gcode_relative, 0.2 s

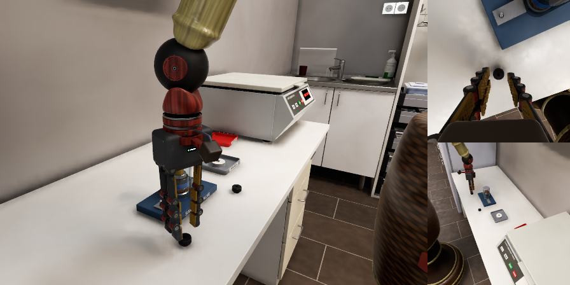R 493 -273 804, 0 0 -100, -97 -26 0, 34. Base. Camera 620 134 1112, -39 -86 -34, -91 40 2

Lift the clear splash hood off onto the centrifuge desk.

G91 G1 X-3.9 Y-12.0 Z37.4 A-0.1 B-0.1 C-13.3 S74.3
